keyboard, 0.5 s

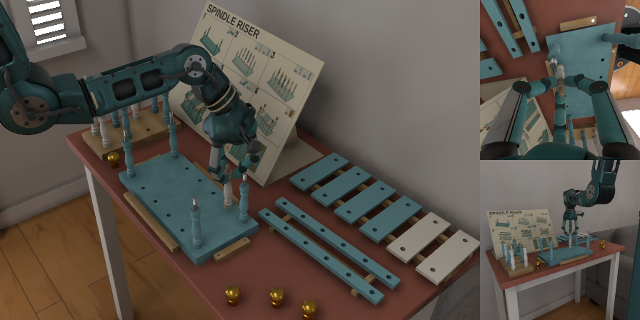R -13 647 782, -1 100 -1, -100 -1 4, 17, tips 0 -15 152, 15 9 152, -15 9 152. Base. Camera 763, 1 62 78, 100 -1 0

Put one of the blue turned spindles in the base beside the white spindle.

> a10 r46 w19 q2 z21 thumb 0 -12 0 index 9 6 0 middle -9 6 0
